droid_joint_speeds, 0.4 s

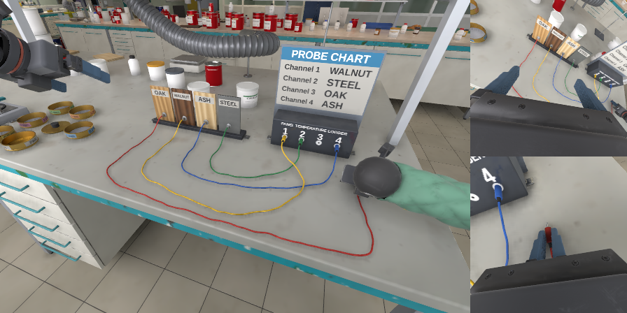R joints 73 49 -83 128 -151 89 87, 735 -168 916, 74 -11 -66, -16 -99 0, 12. L joints -7 71 51 141 74 -90 -128, 511 508 1214, 81 2 -59, 18 -96 22, 110. Torso joints 601. Camera 142 30 1376, 77 25 -59, 31 -95 0

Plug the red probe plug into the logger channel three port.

[0.03, 0.00, 0.03, 0.01, 0.05, 0.01, -0.04, 1.00, 0.00, 0.00, 0.00, 0.00, 0.00, 0.00, 0.00, 0.00, 0.000]
